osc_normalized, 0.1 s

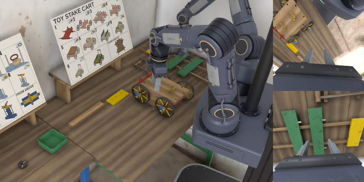R 436 -391 860, 0 0 -100, 98 -21 0, 64. L 336 178 1066, 1 0 -100, -59 81 0, 38. Base. Camera -66 1248 1967, 32 -70 -64, -89 -45 6

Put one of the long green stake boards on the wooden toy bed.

[-0.001, 0.004, -0.015, 0.000, 0.000, 0.000, -0.16, 0.000, 0.000, 0.000, 0.000, 0.000, 0.000, 0.31, 0.000, 0.000, 0.000]
